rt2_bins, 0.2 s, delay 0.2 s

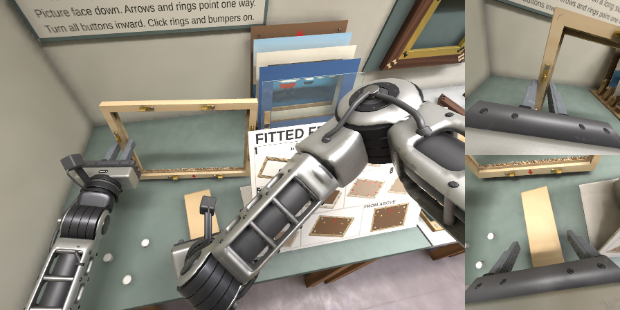R 267 78 62, 51 19 -84, 36 -93 0, 94. L 449 306 147, 99 11 -7, 11 -99 0, 21. Base. Head 5 50. Camera 117 6 533, 64 6 -77, 9 -100 0

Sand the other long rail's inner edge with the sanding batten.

0 128 128 115 128 128 128 43 126 128 123 128 125 128 255 128 128 128 128 128
